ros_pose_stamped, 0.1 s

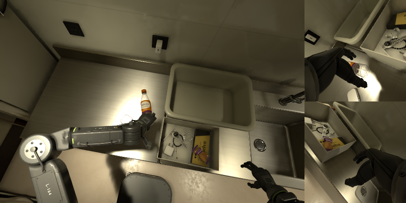R 356 -398 972, 0 0 -100, 96 27 0, 58, tips 13 4 104, 20 74 105, 5 74 105, -9 34 55, -18 32 50. L 501 67 945, 1 0 -100, -90 43 -1, 76, tips 12 5 104, 20 -83 105, 5 -84 105, -8 -34 55, -18 -33 50. Base. Camera 333 52 1666, 38 2 -92, 17 -98 5
right_pose: {position: {x: 0.3560, y: -0.3978, z: 0.9719}, orientation: {x: 0.605, y: 0.796, z: 0.002, w: 0.001}}
right_gripper: {position: 0.0580}
right_thumb: {thumb_x: 0.0129, thumb_y: 0.0037, thumb_z: 0.1044}
right_index: {index_x: 0.0200, index_y: 0.0743, index_z: 0.1055}
right_middle: {middle_x: 0.0054, middle_y: 0.0743, middle_z: 0.1054}
right_ring: {ring_x: -0.0087, ring_y: 0.0340, ring_z: 0.0553}
right_little: {little_x: -0.0181, little_y: 0.0323, little_z: 0.0496}
left_pose: {position: {x: 0.5006, y: 0.0670, z: 0.9445}, orientation: {x: -0.536, y: 0.844, z: -0.003, w: 0.002}}
left_gripper: {position: 0.0764}
left_thumb: {thumb_x: 0.0125, thumb_y: 0.0050, thumb_z: 0.1043}
left_index: {index_x: 0.0198, index_y: -0.0834, index_z: 0.1050}
left_middle: {middle_x: 0.0054, middle_y: -0.0844, middle_z: 0.1046}
left_ring: {ring_x: -0.0082, ring_y: -0.0335, ring_z: 0.0555}
left_little: {little_x: -0.0179, little_y: -0.0329, little_z: 0.0499}
base: {forward: 0.0000, left: 0.0000, turn_left: 0.000}

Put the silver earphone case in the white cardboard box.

right_pose: {position: {x: 0.3561, y: -0.3980, z: 0.9718}, orientation: {x: 0.606, y: 0.796, z: 0.001, w: 0.001}}
right_gripper: {position: 0.0585}
right_thumb: {thumb_x: 0.0129, thumb_y: 0.0034, thumb_z: 0.1044}
right_index: {index_x: 0.0200, index_y: 0.0750, index_z: 0.1055}
right_middle: {middle_x: 0.0054, middle_y: 0.0750, middle_z: 0.1054}
right_ring: {ring_x: -0.0087, ring_y: 0.0341, ring_z: 0.0555}
right_little: {little_x: -0.0178, little_y: 0.0323, little_z: 0.0497}
left_pose: {position: {x: 0.5196, y: 0.1445, z: 0.9280}, orientation: {x: -0.547, y: 0.837, z: 0.002, w: 0.001}}
left_thumb: {thumb_x: 0.0125, thumb_y: 0.0049, thumb_z: 0.1045}
left_index: {index_x: 0.0199, index_y: -0.0838, index_z: 0.1049}
left_middle: {middle_x: 0.0054, middle_y: -0.0852, middle_z: 0.1050}
left_ring: {ring_x: -0.0082, ring_y: -0.0336, ring_z: 0.0549}
left_little: {little_x: -0.0175, little_y: -0.0330, little_z: 0.0493}
